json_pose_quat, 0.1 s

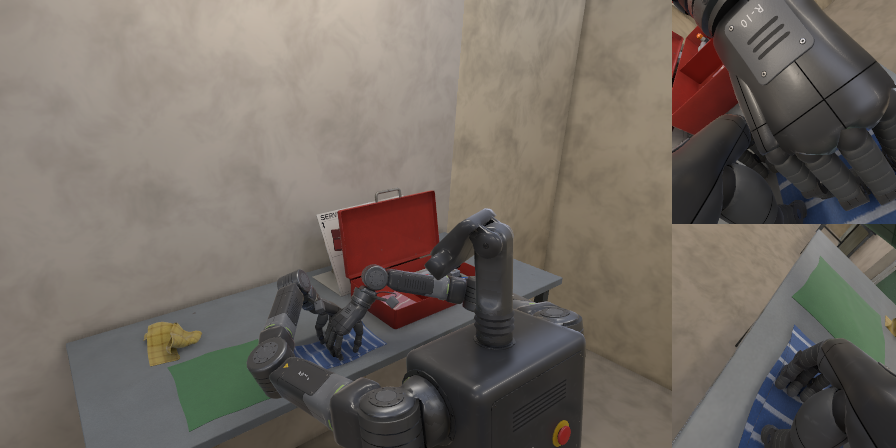R 507 -9 16, 0 0 -100, -1 100 0, 38, tips 15 20 125, 21 73 126, 4 73 125, -13 74 121, -28 76 109. L 596 -9 16, -1 0 -100, -1 100 0, 38, tips 15 -21 124, 21 -73 125, 4 -73 125, -13 -74 122, -28 -76 109. Base. Camera -380 598 782, 79 -51 -34, -55 -84 -1
{"right": {"position": [0.507, -0.009, 0.016], "rotation": [0.000, 0.005, -1.000, 0.001], "gripper": 0.038, "thumb": [0.015, 0.020, 0.125], "index": [0.021, 0.073, 0.126], "middle": [0.004, 0.073, 0.125], "ring": [-0.013, 0.074, 0.121], "little": [-0.028, 0.076, 0.109]}, "left": {"position": [0.596, -0.009, 0.016], "rotation": [0.003, 0.005, -1.000, -0.001], "gripper": 0.038, "thumb": [0.015, -0.021, 0.124], "index": [0.021, -0.073, 0.125], "middle": [0.004, -0.073, 0.125], "ring": [-0.013, -0.074, 0.122], "little": [-0.028, -0.076, 0.109]}, "base": [0.000, 0.000, 0.000]}

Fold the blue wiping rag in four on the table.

{"right": {"position": [0.507, -0.010, 0.012], "rotation": [0.001, 0.005, -1.000, 0.002], "thumb": [0.015, 0.020, 0.124], "middle": [0.004, 0.073, 0.126], "ring": [-0.012, 0.074, 0.121]}, "left": {"position": [0.595, -0.009, 0.012], "rotation": [0.003, 0.006, -1.000, -0.002], "thumb": [0.015, -0.021, 0.125], "index": [0.021, -0.073, 0.126], "ring": [-0.012, -0.073, 0.122]}}
